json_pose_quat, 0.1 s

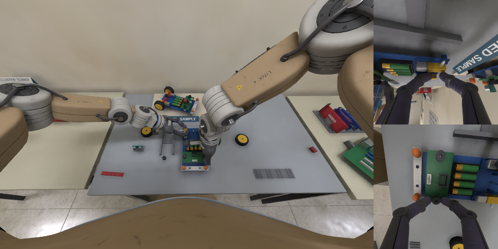R 300 -77 863, 0 0 -100, 100 5 0, 18, tips 0 -17 146, 0 18 147. L 438 8 855, 21 -70 -69, 96 29 1, 13, tips 0 15 146, 0 -15 147. Base. Head 0 54. Camera 93 1 1381, 58 0 -81, 0 -100 0
{"right": {"position": [0.300, -0.077, 0.863], "rotation": [0.000, -0.687, -0.726, 0.001], "gripper": 0.018, "thumb": [0.000, -0.017, 0.146], "index": [0.000, 0.018, 0.147]}, "left": {"position": [0.438, 0.008, 0.855], "rotation": [0.320, 0.550, 0.736, -0.234], "gripper": 0.013, "thumb": [0.000, 0.015, 0.146], "index": [0.000, -0.015, 0.147]}, "base": [0.000, 0.000, 0.000], "head": [-0.001, 0.948]}

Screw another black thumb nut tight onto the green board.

{"right": {"position": [0.300, -0.076, 0.862], "rotation": [0.000, -0.697, -0.717, 0.001], "gripper": 0.000, "thumb": [0.000, -0.011, 0.146], "index": [0.000, 0.012, 0.147]}, "left": {"position": [0.436, 0.009, 0.851], "rotation": [0.314, 0.550, 0.738, -0.233], "gripper": 0.015, "thumb": [0.000, 0.017, 0.147]}, "head": [0.001, 0.948]}
